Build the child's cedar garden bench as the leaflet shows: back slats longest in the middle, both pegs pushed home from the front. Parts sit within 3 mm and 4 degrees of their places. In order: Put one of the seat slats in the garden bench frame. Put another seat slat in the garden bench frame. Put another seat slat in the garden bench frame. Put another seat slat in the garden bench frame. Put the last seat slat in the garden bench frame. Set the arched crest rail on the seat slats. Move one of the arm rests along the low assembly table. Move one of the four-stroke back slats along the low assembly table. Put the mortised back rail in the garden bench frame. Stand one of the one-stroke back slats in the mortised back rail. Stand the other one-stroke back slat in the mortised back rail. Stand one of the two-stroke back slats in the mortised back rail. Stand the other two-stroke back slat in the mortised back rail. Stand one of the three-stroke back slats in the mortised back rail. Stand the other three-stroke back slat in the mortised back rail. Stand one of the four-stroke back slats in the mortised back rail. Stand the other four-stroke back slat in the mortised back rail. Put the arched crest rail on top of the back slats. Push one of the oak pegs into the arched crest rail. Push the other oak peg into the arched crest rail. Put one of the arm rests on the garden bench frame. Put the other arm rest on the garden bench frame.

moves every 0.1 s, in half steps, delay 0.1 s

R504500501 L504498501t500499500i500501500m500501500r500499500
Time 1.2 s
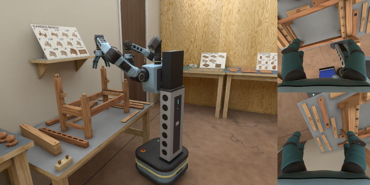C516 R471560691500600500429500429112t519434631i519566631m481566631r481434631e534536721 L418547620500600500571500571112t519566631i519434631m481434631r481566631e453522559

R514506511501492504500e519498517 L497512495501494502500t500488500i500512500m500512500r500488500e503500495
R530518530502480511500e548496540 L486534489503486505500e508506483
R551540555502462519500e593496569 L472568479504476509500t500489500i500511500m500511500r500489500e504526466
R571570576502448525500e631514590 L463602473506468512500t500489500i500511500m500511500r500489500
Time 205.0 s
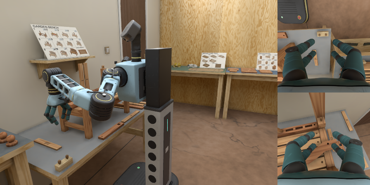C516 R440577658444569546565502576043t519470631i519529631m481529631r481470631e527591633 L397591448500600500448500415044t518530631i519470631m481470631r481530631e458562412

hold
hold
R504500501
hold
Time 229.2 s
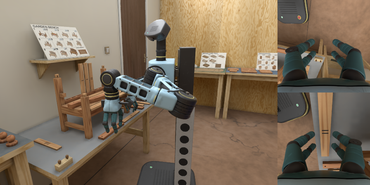C516 R478647620500600500412500547043t519470631i519530631m481530631r481470631e543570654 L467591424500600500479500402044t518530631i519470631m481470631r481530631e538562410

R499502506500500500500
R500500502
hold
Rt500499500i500501500m500501500r500499500
R502514499t500494500i500506500m500506500r500495500
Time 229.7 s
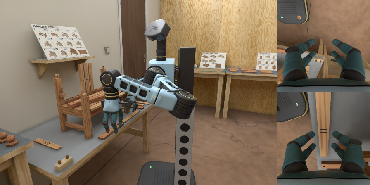C516 R477647622500600500412500547043t519470631i519530631m481530631r481470631e543570654 L467591424500600500479500402044t518530631i519470631m481470631r481530631e538562410

R502536499
R502554499
R502562500500500498500
R502560500
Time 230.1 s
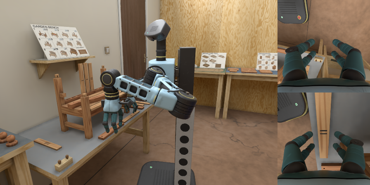C516 R477650621500600500412500547053t519465631i519534631m481534631r481466631e543573653 L467591424500600500479500402044t518530631i519470631m481470631r481530631e538562410

R502552500
R502538500
hold
R502510500
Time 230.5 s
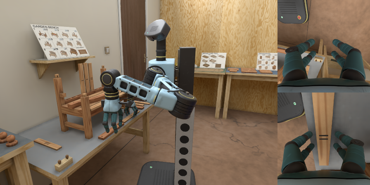C516 R477660621501600500412501547055t519464631i519535631m481535631r481465631e542578651 L467591424500600500479500402044t518530631i519470631m481470631r481530631e538562410

hold
hold
Rt500507500i500493500m500493500r500507500
Rt500512500i500488500m500488500r500512500
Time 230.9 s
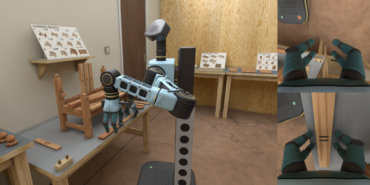C516 R477661621501600500412500547055t519464631i519536631m481536631r481465631e542578651 L467591424500600500479500402044t518530631i519470631m481470631r481530631e538562410

Rt500512500i500488500m500488500r500512500
R502502499500500500500t500511500i500488500m500487500r500511500
Rt500501500i500499500m500498500r500501500
Rt500509497i500486496m500485495r500512496
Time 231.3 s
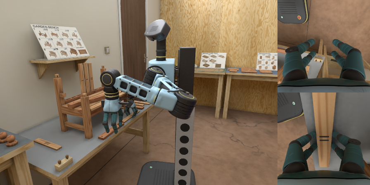C516 R477661622500600500412500547037t519475632i519528632m481528632r481475631e542578651 L467591424500600500479500402044t518530631i519470631m481470631r481530631e538562410

Rt500516494i500473490m500473490r500524491
Rt500522491i500466485m500465485r500532486
R502496500
R502474500m500467485
R499448496
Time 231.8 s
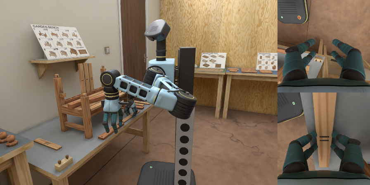C516 R477661621500600500412500547033t519477631i519526631m481526631r481476631e542578651 L467591424500600500479500402044t518530631i519470631m481470631r481530631e538562410

R493424478501504504500
R487414452504506511500
R476418410506512520500
R465428375508516528500
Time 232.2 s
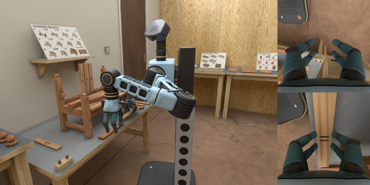C516 R476650618497600501413497549033t519477630i519526631m481526631r481476631e542575652 L467591424500600500479500402044t518530631i519470631m481470631r481530631e538562410

R457442348508520535500
R452450337507522539500
R446448335505522540500e418608411
R441436340502524544500
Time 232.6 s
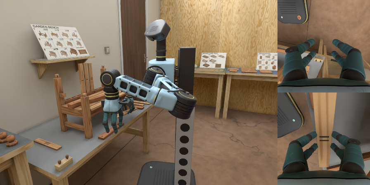C516 R469641595481598507420480557033t519477630i519526631m481526631r481476631e536586646 L467591424500600500479500402044t518530631i519470631m481470631r481530631e538562410

R433416357496524544500
R427396374490522545500
R423378400482520543500
R420364422476518544500
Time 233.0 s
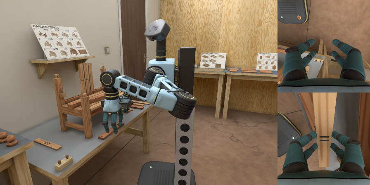C516 R457628574460591510434464566033t519477630i519526631m481526631r481476631e522599631 L467591424500600500479500402044t518530631i519470631m481470631r481530631e538562410

R418354446472516543500e425496450
R418346465468516540500e429486461
R419344479466514539500e433478470
R418342491464512539500e440474474
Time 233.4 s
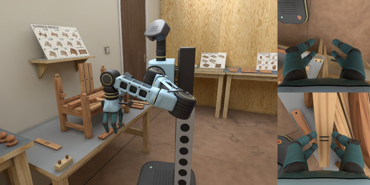C516 R444606564442582502449462577033t519477630i519526631m481526631r481476631e510601622 L467591424500600500479500402044t518530631i519470631m481470631r481530631e538562410

R414344500464512541500e445472479
R409346510465512543500e449470482
R401354520468514548500e458472488
R394366533471518553500e469476493
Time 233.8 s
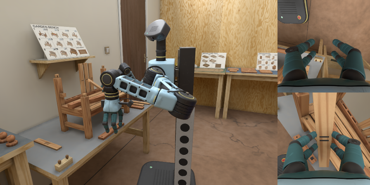C516 R430582564426567492462468587033t519477630i519526631m481526631r481476631e500597618 L467591424500600500479500402044t518530631i519470631m481470631r481530631e538562410

R381390552476524558500e489486504
R374420573483530564500e506498512
R370456593490536568500e522512511
R372486602494544569500e527524500
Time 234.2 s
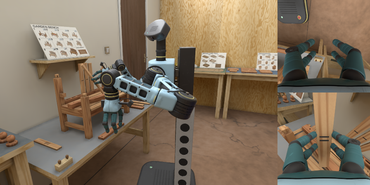C516 R414566570411546494479472594033t519477630i519526631m481526631r481476631e496593617 L467591424500600500479500402044t518530631i519470631m481470631r481530631e538562410

R380502600491550564500e518530475
R391508588485556556500e500528447
R406510570477558548500e479520421
R415510558472558541500e465506410
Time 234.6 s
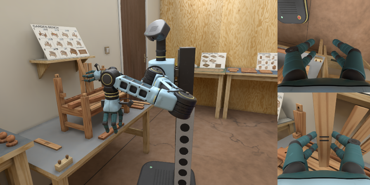C516 R392563587403513520517478596033t519477630i519526631m481526631r481476631e498596615 L467591424500600500479500402044t518530631i519470631m481470631r481530631e538562410

R416518550472550532500e455488418
R417526548476540525500
R425530542484526517500
R440530535
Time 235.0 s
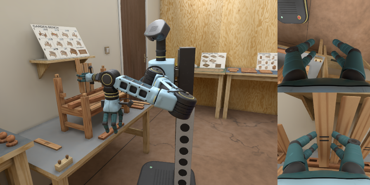C516 R378565595410501544544497590033t519477630i519526631m481526631r481476631e492596602 L467591424500600500479500402044t518530631i519470631m481470631r481530631e538562410

R462522524
hold
hold
hold
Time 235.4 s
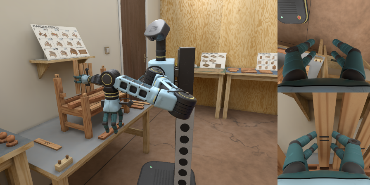C516 R372568599412500547547500588033t519477630i519526631m481526631r481476631e488592599 L467591424500600500479500402044t518530631i519470631m481470631r481530631e538562410

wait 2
Rt500520493r500531486
R503502503500500498500
R504506501500498498500
R504510501
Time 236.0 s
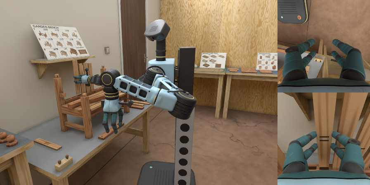C516 R371569599412500547547499588033t519477631i519526631m481526631r481476631e488592599 L467591424500600500479500402044t518530631i519470631m481470631r481530631e538562410

R504512501
R502512500
R501514502
R502514500
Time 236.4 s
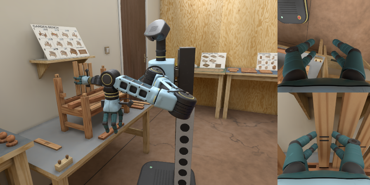C516 R372571599411501547547499589033t519477631i519526631m481526631r481476631e489593599 L467591424500600500479500402044t518530631i519470631m481470631r481530631e538562410

R502514500
R504514501
R504514501
R503514503
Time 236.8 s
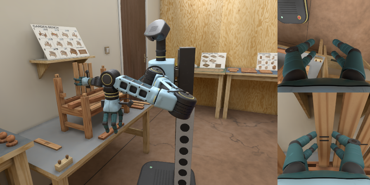C516 R372573599411501546546499589033t519477631i519526631m481526631r481476631e489594599 L467591424500600500479500402044t518530631i519470631m481470631r481530631e538562410

R501514502
R501514502
R502514500
R504514501
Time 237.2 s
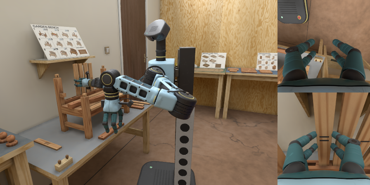C516 R372576599411501546546499589033t519477631i519526631m481526631r481476631e490594599 L467591424500600500479500402044t518530631i519470631m481470631r481530631e538562410

R504514501
R502514500
R502514500
hold
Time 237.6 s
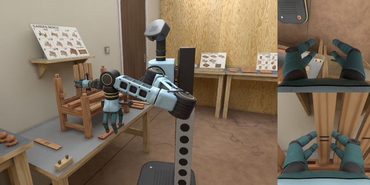C516 R372578599411501547546499589033t519477631i519526631m481526631r481476631e491595599 L467591424500600500479500402044t518530631i519470631m481470631r481530631e538562410

hold
hold
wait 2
R501500502500500500500
hold
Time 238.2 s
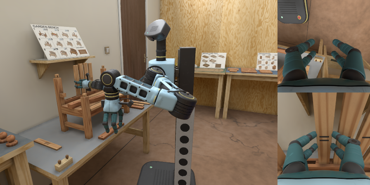C516 R372578599411500546546499589033t519477631i519526631m481526631r481476631e491595598 L467591424500600500479500402044t518530631i519470631m481470631r481530631e538562410

hold
hold
hold
hold
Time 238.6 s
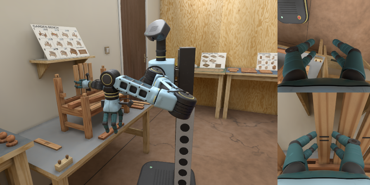C516 R372578599411500546546499589033t519477631i519526631m481526631r481476631e491595598 L467591424500600500479500402044t518530631i519470631m481470631r481530631e538562410

hold
hold
Rt499517494i500472489m500472489r500527488
Rt500507498i500488497m500488497r500512496
